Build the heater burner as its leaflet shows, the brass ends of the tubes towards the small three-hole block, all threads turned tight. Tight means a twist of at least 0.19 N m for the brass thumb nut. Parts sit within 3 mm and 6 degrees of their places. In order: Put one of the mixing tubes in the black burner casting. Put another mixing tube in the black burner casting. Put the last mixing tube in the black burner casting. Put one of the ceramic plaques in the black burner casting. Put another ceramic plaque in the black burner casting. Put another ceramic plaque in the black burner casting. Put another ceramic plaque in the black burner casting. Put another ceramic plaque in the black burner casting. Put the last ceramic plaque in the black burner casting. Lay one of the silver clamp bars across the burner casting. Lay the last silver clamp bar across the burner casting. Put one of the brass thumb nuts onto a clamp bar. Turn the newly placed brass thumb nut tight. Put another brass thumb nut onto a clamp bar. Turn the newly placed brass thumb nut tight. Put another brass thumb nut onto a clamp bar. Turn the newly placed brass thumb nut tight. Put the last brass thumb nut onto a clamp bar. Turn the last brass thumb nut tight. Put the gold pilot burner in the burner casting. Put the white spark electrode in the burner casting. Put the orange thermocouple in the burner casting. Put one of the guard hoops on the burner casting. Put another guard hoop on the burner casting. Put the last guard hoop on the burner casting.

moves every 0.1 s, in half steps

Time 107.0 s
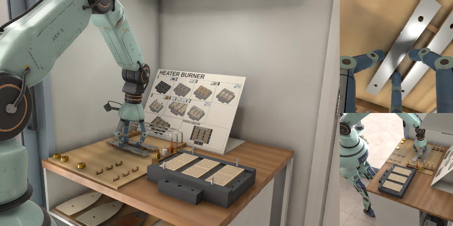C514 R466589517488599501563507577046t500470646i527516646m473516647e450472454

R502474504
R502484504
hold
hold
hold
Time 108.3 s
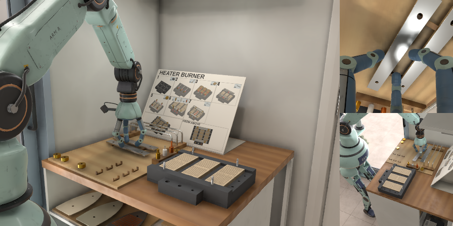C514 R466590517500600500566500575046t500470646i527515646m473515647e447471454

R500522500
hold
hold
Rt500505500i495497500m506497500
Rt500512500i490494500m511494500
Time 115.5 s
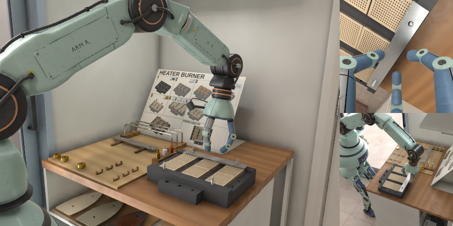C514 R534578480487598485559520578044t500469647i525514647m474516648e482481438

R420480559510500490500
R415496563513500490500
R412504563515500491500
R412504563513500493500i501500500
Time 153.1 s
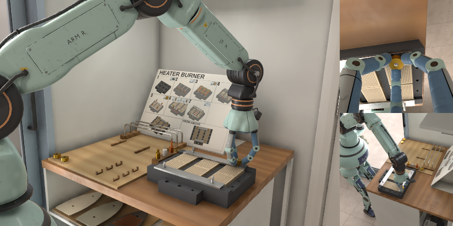C514 R552582462500600500515500401019t500482646i515509646m484509646e487475426

R499498502500620500500t500505498i492497497m508495497
R499498502500618500500t500502499i497499499m503498499
R499498502500602500500t500499500i501500500m499500500
R500498500500520500500t500496500i502501500m497501500
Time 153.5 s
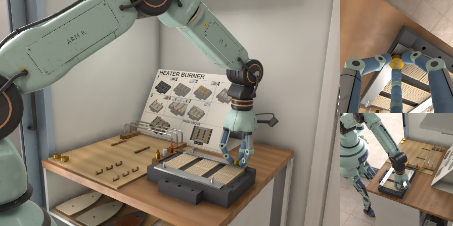C514 R552582462500600501435500424021t500482646i517509647m484510647e487475426

R500498500498430499500i502502499
R500500500498390499500
R500502500500382500500i502501500m498501500
R500502500500380500500
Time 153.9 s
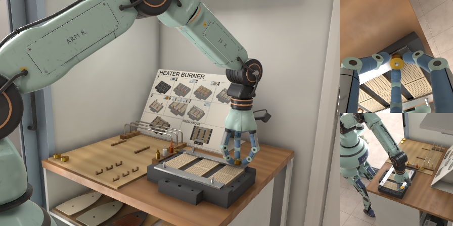C514 R552582463500600500497500400027t500479646i518511646m481510647e487475426

R498500499500380500500t500499501m499501500
R498500499500380500500i501501500
R500500500500380500500t500499501
R502500501500382500500t500499500
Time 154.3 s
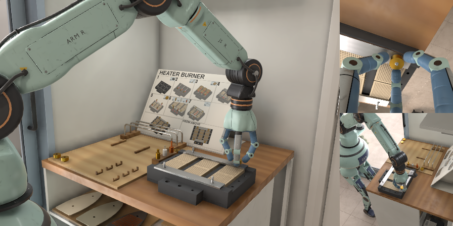C514 R552582462500600500577500436029t500478647i519511646m480511647e486475426

R500500500500382500500
R500500500500380500500
R500500500500380500500
R500500500500382500500
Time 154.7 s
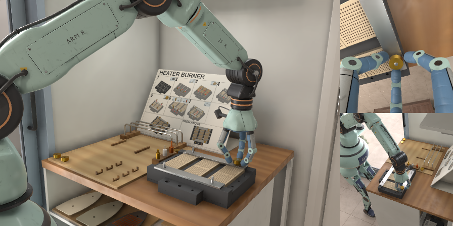C514 R552582463500600500598500519030t500477647i520512646m480511647e486475426

R500500500500380500500
R500500500500380500500
R500500500500382500500
R500500500500380500500
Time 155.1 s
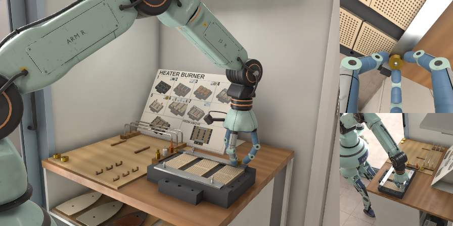C514 R552582462500600500546500589030t500477647i520512646m480511647e486475426

R500500500500380500500
R500500500498382499500
R500500500498382499500
R500500500500380500500
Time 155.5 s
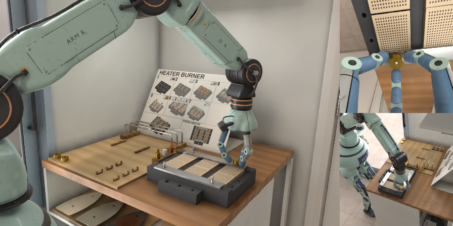C514 R552582462500600500460500592030t500477647i520512646m480511647e486475426

R500500500500380500500
R500500500500382500500
R500500500500380500500t500505500i496498500m505498500
R500500500500380500500
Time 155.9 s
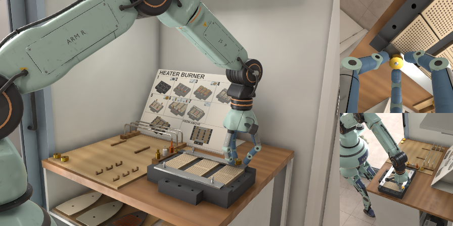C514 R552582462500600500403500526029t500478647i519512646m481511647e487475426

R500500500501388498500t500505500i496498500m505497500
R500500500501432498500t500504500i496497500m503498500
R500500500500476500500t500503499i497497499m503498498
Rt500506497i494495496m508496495
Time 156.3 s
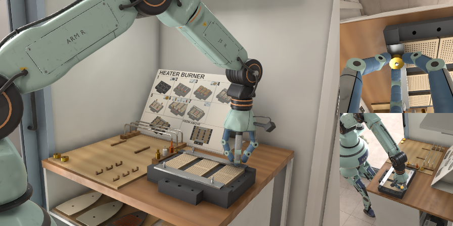C514 R552582462500600500404500472021t500481647i516510647m484509647e486475426

Rt500509495i490493494m512494493
R500498500500508500500t500510495i488493493m514494493
R500498500500546500500t500514493i483490490m519491490
R500498500500586500500t500515493i482489489m519490489
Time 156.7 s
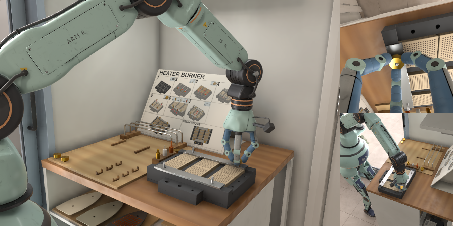C514 R552582462500600500401500487019t500483646i516509646m486509646e487475426

R500498500500604500500i481490489
R500498500500608500500i480492489m518488489
R498498499500608500500t500514493
R497498500500608500500
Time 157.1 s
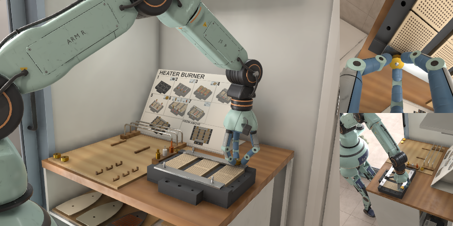C514 R552582462501600500421500562018t500483646i516507646m486509646e486475426

R499498502500608500500
R499498502500606500500
R499498502502608501500
R499498502502608501500i480494489
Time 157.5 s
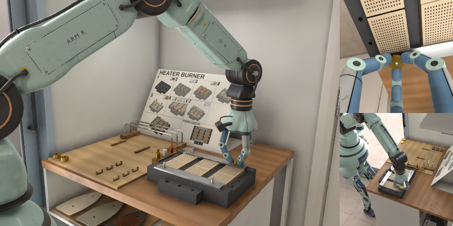C514 R552582462500600500491500600018t500483646i516507646m486509646e486475426

R500498500499610502500
R499498502499610502500
R500498503500608500500m518487488
R500498500500608500500
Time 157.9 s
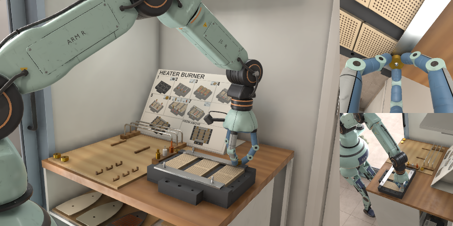C514 R552582462500600499566501575018t500483646i515508646m486508646e487475426

R500498500500610500500
R502498501500608500500
R502498501501608498500
R500498500501606498500
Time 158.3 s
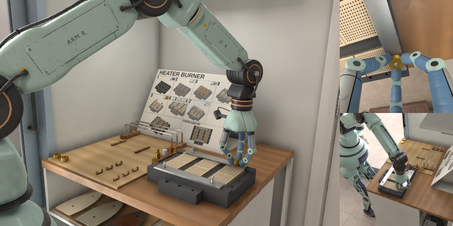C514 R552583462500600500600500502018t500483646i515508645m485508646e487475426

R500498500500588500500
R502498501500570500500t500510496i486498494m512491493
R500498500500562500500t500510495i484498493m513489492
R500498500500560500500t500512494i482498492m515487490
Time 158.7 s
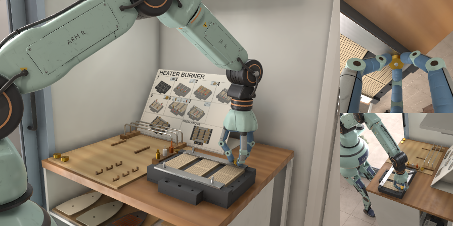C514 R552582462500600500585500448018t500483646i516507646m486510646e487475426

R500500500500560500500t500513493i480497490m516485489
R500498500500560500500t500514493i478497489m516483488
R500498500500560500500i478498489
R500498500501560498500m515481488
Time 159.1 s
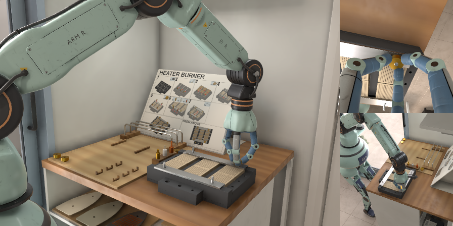C514 R552582462500600500554500416018t500483646i514510645m488512646e487475426

R500498500501560498500i481494490m513480488
R502500501500560500500
R500500503500560500500
R500498503500560500500i481495490m511478488
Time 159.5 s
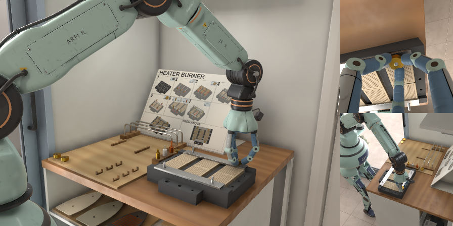C514 R552582462500600500513500401018t500483646i514509645m490513646e487475426

R502498501500560500500
R497500500500556500500t500512494i487496493m510482491
R495498503500536500500t500504499i496501499m504494498
R495498503500514500500t500499500i502504501m498499500
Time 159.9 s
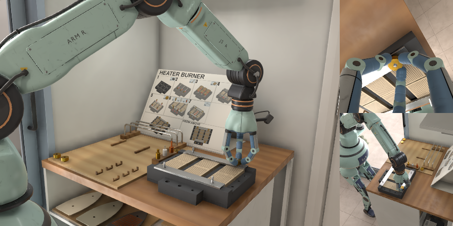C514 R552582462500600500476500403018t500483646i515504645m492516645e487475426

Rt500496500i503505501m495500501
Rt500495500i503506500m494500500
Rm496500500
hold
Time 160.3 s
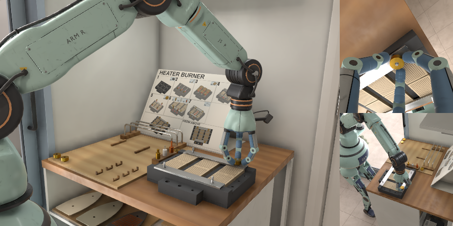C514 R552582463501600500475501403027t500478646i518510645m486517646e486475426

Rm499500500
Rt500499500i501501501m496498501
Rm495497501
Rt500499500i502501501m495496501
hold
